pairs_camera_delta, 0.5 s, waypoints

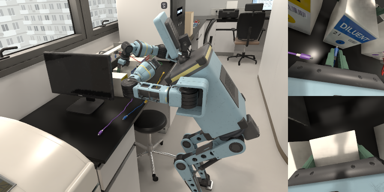R -179 -182 1597, -27 80 53, 35 -43 83, 101. L -35 -121 1554, -50 44 75, 30 -72 63, 13. Base. Camera 1504, -6 -89 -45

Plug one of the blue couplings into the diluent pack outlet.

R: position x=+0 y=+4 z=+3 rotation rx=-0.2 ry=-0.1 rz=+0.0 grip=-11 | L: position x=-8 y=-4 z=+13 rotation rx=+0.1 ry=+0.4 rz=+0.1 grip=-13 | base forward=+0 left=+0 turn_left=+0.0
